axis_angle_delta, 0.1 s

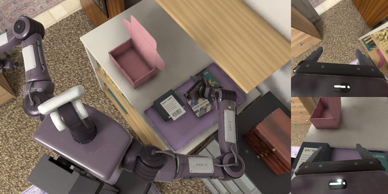R 537 -188 108, 18 74 -65, 96 -27 -4, 110. L 217 686 93, 34 25 -90, 47 -88 -7, 110. Base. Camera -39 -274 1312, 33 18 -93, 47 -88 0

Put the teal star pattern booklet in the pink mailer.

right position: 2.9 -4.3 -1.0; rotation: -0.25 -0.12 -0.96 3.6
left position: 0.0 0.0 0.0
